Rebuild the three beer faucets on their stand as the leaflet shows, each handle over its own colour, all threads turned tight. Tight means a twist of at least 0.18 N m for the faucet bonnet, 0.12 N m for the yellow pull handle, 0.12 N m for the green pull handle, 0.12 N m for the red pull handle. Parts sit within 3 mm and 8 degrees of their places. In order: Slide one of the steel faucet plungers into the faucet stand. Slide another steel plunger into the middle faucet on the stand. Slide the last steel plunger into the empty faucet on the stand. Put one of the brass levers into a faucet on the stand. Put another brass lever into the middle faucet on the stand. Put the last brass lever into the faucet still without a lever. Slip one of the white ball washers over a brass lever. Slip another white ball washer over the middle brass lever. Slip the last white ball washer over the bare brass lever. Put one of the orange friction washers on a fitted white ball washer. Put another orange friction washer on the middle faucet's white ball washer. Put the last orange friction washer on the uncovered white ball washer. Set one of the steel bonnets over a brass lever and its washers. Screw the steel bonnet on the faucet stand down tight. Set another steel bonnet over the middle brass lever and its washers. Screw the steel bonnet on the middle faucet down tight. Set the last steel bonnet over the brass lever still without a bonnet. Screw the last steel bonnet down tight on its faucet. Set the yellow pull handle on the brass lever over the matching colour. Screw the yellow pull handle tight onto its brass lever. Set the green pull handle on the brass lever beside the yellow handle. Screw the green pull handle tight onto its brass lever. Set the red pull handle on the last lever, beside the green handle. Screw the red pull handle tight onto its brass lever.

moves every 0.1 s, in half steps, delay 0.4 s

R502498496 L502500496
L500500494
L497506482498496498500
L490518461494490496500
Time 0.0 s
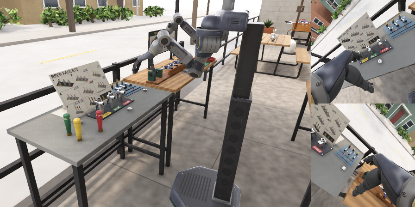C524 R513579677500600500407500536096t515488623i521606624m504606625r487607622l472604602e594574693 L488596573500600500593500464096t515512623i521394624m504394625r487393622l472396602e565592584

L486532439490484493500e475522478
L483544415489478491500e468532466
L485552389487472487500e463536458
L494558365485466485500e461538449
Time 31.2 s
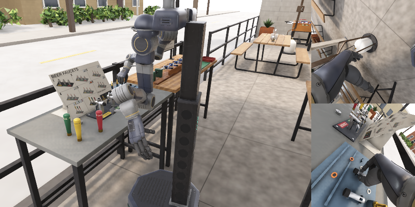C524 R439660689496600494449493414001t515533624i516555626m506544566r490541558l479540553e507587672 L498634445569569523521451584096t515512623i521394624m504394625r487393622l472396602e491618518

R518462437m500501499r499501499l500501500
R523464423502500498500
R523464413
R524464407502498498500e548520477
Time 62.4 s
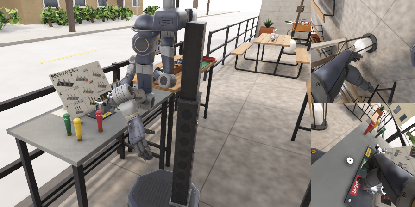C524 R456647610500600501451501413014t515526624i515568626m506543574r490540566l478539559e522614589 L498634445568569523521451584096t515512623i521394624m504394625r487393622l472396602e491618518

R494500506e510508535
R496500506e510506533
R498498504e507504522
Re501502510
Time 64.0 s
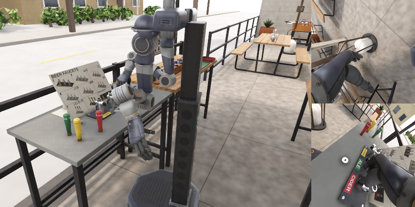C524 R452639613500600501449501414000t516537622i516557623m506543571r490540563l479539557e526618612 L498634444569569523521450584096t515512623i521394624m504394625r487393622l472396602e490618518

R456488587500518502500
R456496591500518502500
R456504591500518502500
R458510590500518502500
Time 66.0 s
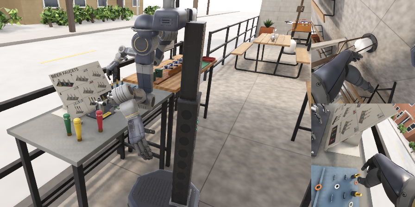C524 R417643684500600500415500448013t515527625i515566626m506543574r490540566l479539559e505596664 L498634445568569523521451584096t515512623i521394624m504394625r487393622l472396602e490618518

hold
hold
R500498498
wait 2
R502500498
R498510500500502498500
R496520502
R496522502
R498522500
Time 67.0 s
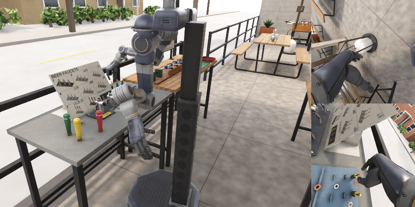C524 R417643684500600500415500448013t515527625i515566626m506543574r490540566l479539559e505596664 L498634445568569523521451584096t515512623i521394624m504394625r487393622l472396602e490618518

R500518498
R502512498
R502506498
hold
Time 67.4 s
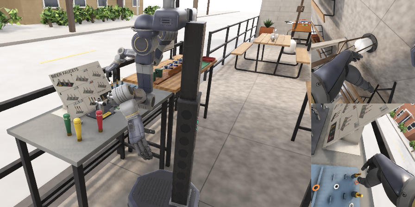C524 R416648684501600500414501449013t515527625i515566626m506543574r490540566l479539559e503596663 L498634445569569523521451584096t515512623i521394624m504394625r487393622l472396602e490618518

hold
Rt500506500i500495500
Rt500507500i500494500
Ri500493500
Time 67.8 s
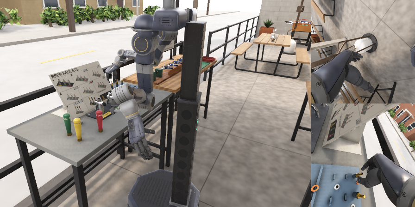C524 R416650684501600500414501449013t515527625i515566626m506543574r490540566l479539559e503596663 L498634445568569523521451584096t515512623i521394624m504394625r487393622l472396602e490618518

Rt500506500i501493500
Rt500505500i501493500
Rt500505500i501493500
Rt500502499
Rt501506498i501493497
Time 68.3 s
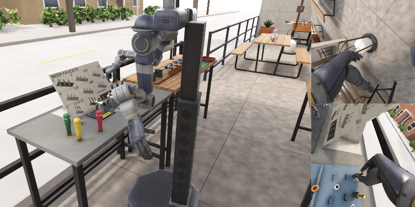C524 R416650684501600500414501449002t515534625i516559626m506543574r490540566l479539559e503596663 L498634445569569523521451584096t515512623i521394624m504394625r487393622l472396602e490618518

Rt501511496i501491496m500500497r500500497l500500498
Rt502515495i502490496
Rt502516495i502492496m500500497r500500497l501500497
Rt502514495i501493496m500500497r500500497
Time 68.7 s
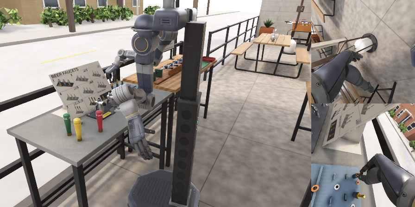C524 R416650684500600500414501449000t515535625i516553626m506543574r490540566l479539559e503596663 L498634445568569523521451584096t515512623i521394624m504394625r487393622l472396602e490618518

R502490500t502510497i500496498m500500497l501501498
R502480500t502508498i500498498m500500497r500500497l500500498
R502470500t502506498i501495498m500500497r500501498l500500498
R504464496m500501498l500501498
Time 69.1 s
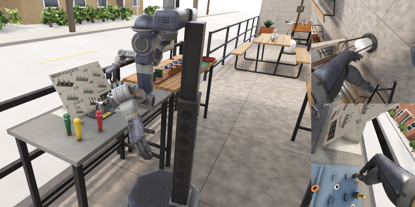C524 R416650684501600500414501449000t514536625i517553626m506543570r490540562l479539556e503596663 L498634445568569523521451584096t515512623i521394624m504394625r487393622l472396602e490618518

R517458485r500502499l500501499
R532456470
R539458448i501493498m500500501e545524485
R539462426t501507498i501492497m500499500e544528477
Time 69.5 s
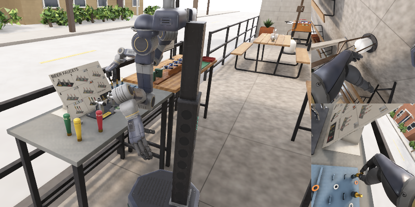C524 R416645684500600500414500449000t515537624i516555626m506544566r490540559l479540554e504596663 L498634445569569523521451584096t515512623i521394624m504394625r487393622l472396602e490618518

R530466412t501508498i501491497m500500499r499500499l500500499
R520470405t502509497i502490496m500501498r499501498l500501499
R512476403t502511497i502489496m500501498l500501498
R506478402t502512496i502488496m500500498r500501498
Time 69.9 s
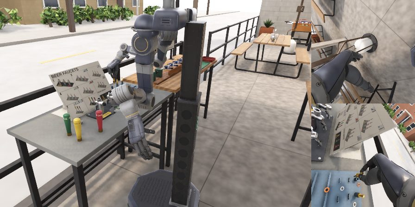C524 R423636673500600501414500449000t515537624i516555626m506544567r490542559l479541553e513601660 L498634445568569523521451584096t515512623i521394624m504394625r487393622l472396602e490618518

R502480400m500500498
R498482400e495512478
R494484399498500500500e491508481
R492484401t502509497i502490496e485508483
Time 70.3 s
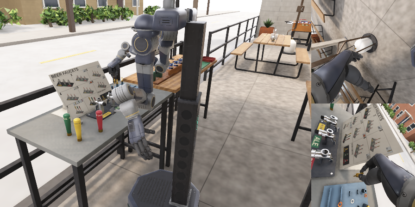C524 R426630652500600501414501449000t515538624i516555626m506545564r490543557l478542551e516607651 L498634445569569523521451584096t515512623i521394624m504394625r487393622l472396602e490618518

R488486401t501506499i501494498e479506485
R486488401t501505499i500495498m500500502r500500501l501499501e473502488
R486490401r500499502l501499502e466498492
R484492401m500499503r500499502e460496494
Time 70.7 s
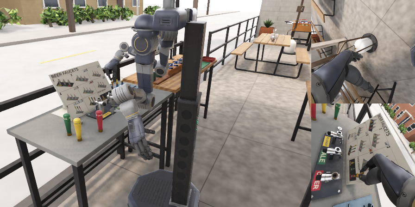C524 R425626630500600500414500449000t515537624i517554626m507545563r490543556l478542551e514610647 L497634445568569523521451584096t515512623i521394624m504394625r487393622l472396602e490618518

R484492403e454492495
R484494407
R483496419
R486498431
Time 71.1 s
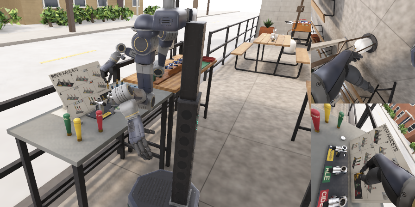C524 R421624607501600500414501449000t515537625i516555626m507545565r490542558l479541553e506609645 L497634445569569523521451584096t515512623i521394624m504394625r487393622l472396602e491618518

R489500449t502507498i501493498r500500501
R492502463t502506498i501494498l500500501
R496502474
R499504482t501505498
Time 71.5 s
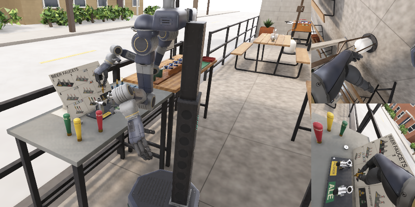C524 R417624589501600500414501449000t515537625i516555626m507544566r490542558l479541553e496607642 L497634445569569523521451584096t515512623i521394624m504394625r487393622l472396602e491618518

R501504490
hold
hold
hold
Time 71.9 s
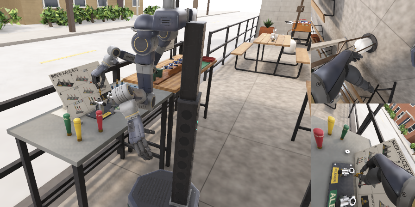C524 R416625582501600500414500449000t515537624i516555626m507544566r490542559l478541554e492606641 L498634445569569523521451584096t515512623i521394624m504394625r487393622l472396602e491618518

hold
hold
hold
R502498502
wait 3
R502498494502500502500
R501498488
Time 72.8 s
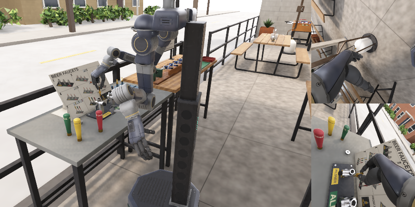C524 R416625582500600500414500449000t515537624i516555626m507544566r490542559l478541554e492606640 L498634445569569523521451584096t515512623i521394624m504394625r487393622l472396602e491618518

R499498484502500504500
R497498482
R499504482502500502500
R499510486502500502500
R500512494500500502500
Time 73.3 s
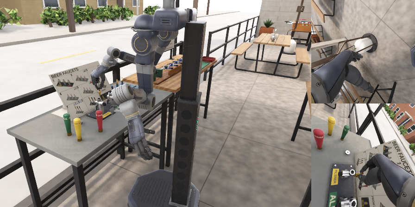C524 R415625580499600501414500449000t515537624i516555626m507544566r490542559l478541554e491606640 L498634445569569523521451584096t515512623i521394624m504394625r487393622l472396602e491618518

R502512498
R504512500
R502512502
R502512502
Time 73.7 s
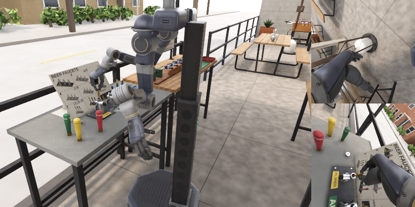C524 R414626577497600502414499449000t515537624i516555626m507544566r490542559l478541554e490606638 L497634445569569523521451584096t515512623i521394624m504394625r487393622l472396602e491618518

R502510500
R502508500
R502506502
R504502502
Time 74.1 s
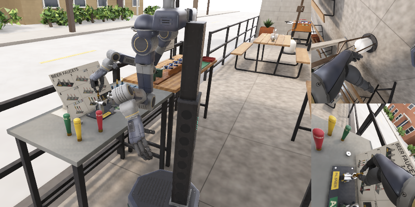C524 R414629577497600502414499449000t515537624i516555626m507544566r490542559l478541554e492607638 L498634445569569523521451584096t515512623i521394624m504394625r487393622l472396602e491618518

hold
R502498500
hold
hold
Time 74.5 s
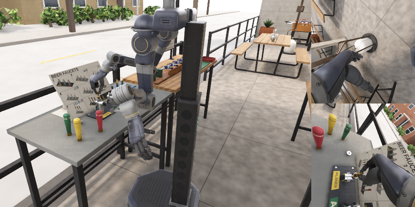C524 R414631577497600502414499449000t515537624i516555626m507544566r490542559l478541554e493608638 L497634445569569523521451584096t515512623i521394624m504394625r487393622l472396602e491618518

R502504500
R502508500
R504510502e502500504
R504508502
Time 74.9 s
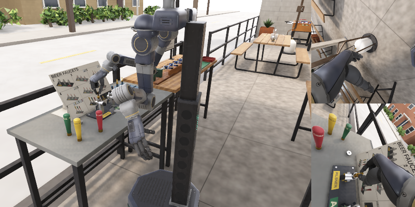C524 R414631577497600502414499449000t515537624i516555626m507544566r490542559l478541554e493608637 L497634445569569523521451584096t515512623i521394624m504394625r487393622l472396602e491618518

R502504500
hold
hold
hold
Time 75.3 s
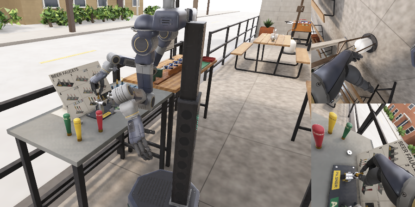C524 R414633577497600502414498449000t515537624i516555626m507544566r490542559l478541554e493608638 L498634445568569523521451584096t515512623i521394624m504394625r487393622l472396602e490618518

R502502502
R502506502
R502506500
R502504500
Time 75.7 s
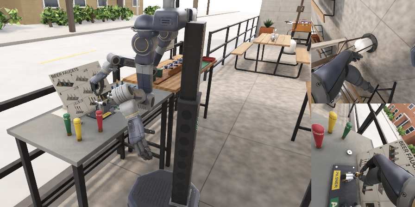C524 R414633577497600502414498449000t515537624i516555626m507544566r490542559l478541554e493608638 L497634445569569523521451584096t515512623i521394624m504394625r487393622l472396602e490618518

hold
hold
hold
Rt500503499i501497499
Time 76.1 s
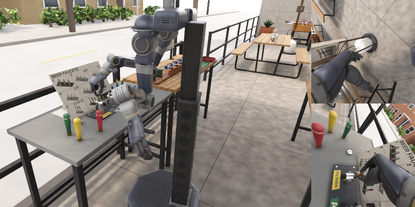C524 R414635577497600502414499449000t515537624i516555626m507544566r490542559l478541554e494608638 L498634445569569523521451584096t515512623i521394624m504394625r487393622l472396602e490618518

Rt500501500i500499500
Rt500499500i500502500
Rt500497500i499503500
Rt500496500i499504500
Rt500496500
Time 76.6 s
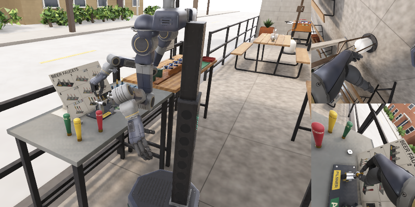C524 R414635577497600502414499449000t515536624i516555626m507544566r490542559l478541554e494608638 L498634445569569523521451584096t515512623i521394624m504394625r487393622l472396602e490618518

Rt500499500i499504500m500500502r500500502l500500502
Ri500503500m500501504r500499505
hold
Rm500500502r500499503l500500502
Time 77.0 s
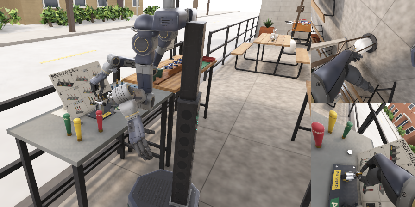C524 R414635577497600502414498449003t515533624i516558626m507544566r490542559l478541554e494608638 L498634445569569523521451584096t515512623i521394624m504394625r487393622l472396602e490618518

Rm500500502r500500502
Rt500499500m500500502r500500502l500500502
Rm500500502
hold
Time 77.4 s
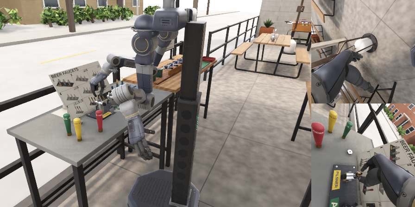C524 R414635577497600502414498449006t515532624i516562626m507545570r490541564l478541556e494608638 L498634445569569523521451584096t515512623i521394624m504394625r487393622l472396602e490618518

Rm500500501l501498502
R504490500t500496500i499504499m500499501
R504472500l501499501
R505466514m500499501
R512474535500502500500
R520486559
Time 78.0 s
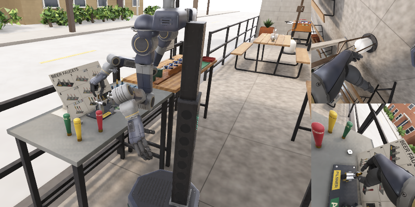C524 R414634577497600502414498449008t515531624i516562626m507544573r490541566l479539560e494608638 L498634445569569523521451584096t515512623i521394624m504394625r487393622l472396602e490618518

R527496580500502500500
R530502594500504498500e568516508
R532504600500504498500e566514502
R532506602500504498500e563514494
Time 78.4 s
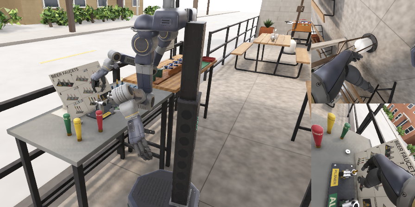C524 R416629584497600502414498450012t515528624i515566625m507543574r490541566l479539560e497609640 L497634444569569523521450584096t515512623i521394624m504394625r487393622l472396602e490618518

R528508602500504498500e553512491
R526508602500504498500e543508493
R526508602500504500500e534504498
R526510602500504498500 Le496500502
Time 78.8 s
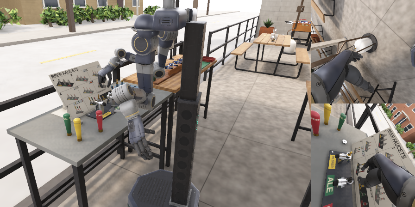C524 R423629606498600501412498453012t515528624i515566625m507543574r490541566l479539560e512612639 L498634445568569523521450584096t515512623i521394624m504394625r487393622l472396602e491617518

R526510602500504498500
R522510604500504500500
R522512604500504498500
R520512603500504498500
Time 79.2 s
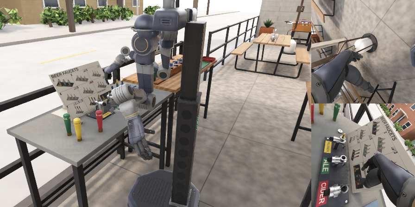C524 R428632628498600501411499455012t515528624i515566625m507543574r490541566l479539560e520613638 L498634445569569523521451584096t515512623i521394624m504394625r487393622l472396602e491618518

R516512603500504500500
R512512603500504500500e503478546
R509514605500504500500
R503516604500504500500
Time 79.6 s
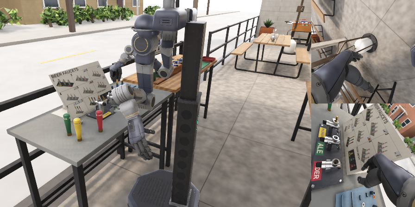C524 R432634652499600500409499458012t515528624i515566625m507543574r490541566l479539560e523612643 L498634445569569523521451584096t515512623i521394624m504394625r487393622l472396602e490618518

R498516600500504498500
R490516594500504500500
R481516579500504500500
R478514561502504500500
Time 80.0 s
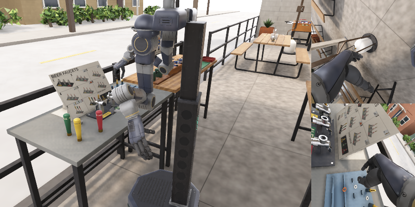C524 R434638675499600500408499461012t515528624i515566625m507543574r490541566l479539560e522606653 L498634445568569523521451584096t515512623i521394624m504394625r487393622l472396602e491618518

R477510541
R480508527502502500500
R483506517
R487502509
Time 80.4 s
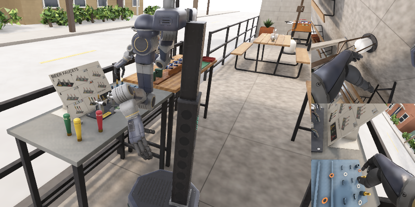C524 R430642693500600499407500463012t515528624i515566625m507543574r490541566l479539560e515599663 L498634445568569523521451584096t515512623i521394624m504394625r487393622l472396602e491618518

hold
hold
hold
hold
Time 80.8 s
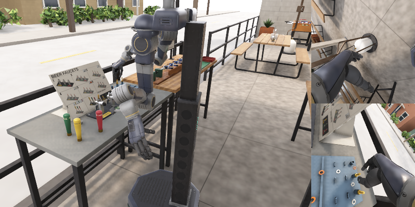C524 R426643698500600500407500464012t515528624i515566625m507543574r490541566l479539560e510596665 L498634445568569523521451584096t515512623i521394624m504394625r487393622l472396602e491618518

hold
hold
hold
R502500496
hold
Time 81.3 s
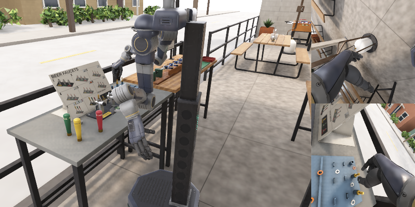C524 R426643698500600500407500464012t515528624i515566625m507543574r490541566l479539560e511596665 L498634445569569523521451584096t515512623i521394624m504394625r487393622l472396602e491618518

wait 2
R498510500
R494520500500502502500
R494522500
R498522500500500500500
R500518498
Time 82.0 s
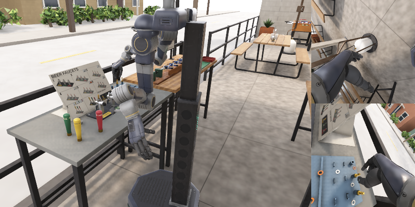C524 R426644697500600500407500464012t515528624i515566625m507543574r490541566l479539560e510596665 L498634445568569523521451584096t515512623i521394624m504394625r487393622l472396602e491618518

R502512498
hold
R502502498
hold
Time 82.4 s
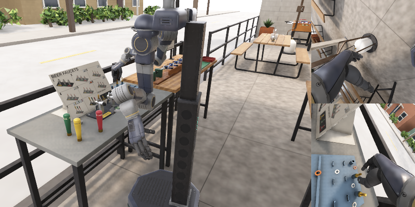C524 R424649698500600500406500465012t515528624i515566625m507543574r490541566l479539560e509596664 L498634445568569523521451584096t515512623i521394624m504394625r487393622l472396602e491618518

hold
Rt500504500i500498500
Rt500505500i500497500
Rt500505500
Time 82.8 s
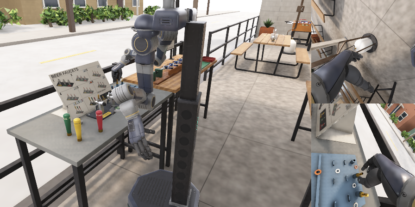C524 R424651698500600500406500465012t515528624i515566625m507543574r490541566l479539560e509597664 L498634445568569523521451584096t515512623i521394624m504394625r487393622l472396602e491618518

Rt500504500i500497500
Rt500504500i500497500
Rt500504500i500497500
Rt500504500i501496500
Rt500504500
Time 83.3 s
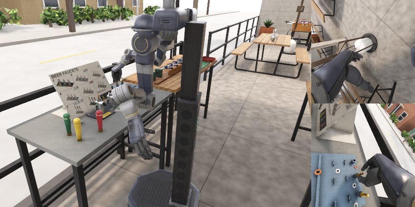C524 R424651698500600500406500465005t515533624i515563625m507543574r490541566l479539560e509597664 L498634445568569523521451584096t515512623i521394624m504394625r487393622l472396602e491618518

Rt500504500i501496500
Ri500496500
Rt500502499i500498499
Rt501507497i501495497m500500498r500500498l500500498
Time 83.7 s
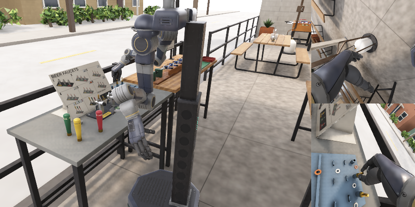C524 R424651698500600500406500465000t515537624i516559625m507543574r490541566l479539560e509597664 L498634445568569523521451584096t515512623i521394624m504394625r487393622l472396602e491618518

Rt501508497i501494498m500500497r500500497
Rt501508497i501493498m500500497r500500497l501500497
Rm500500497r500500497
Rm500500497r500500497l501501497
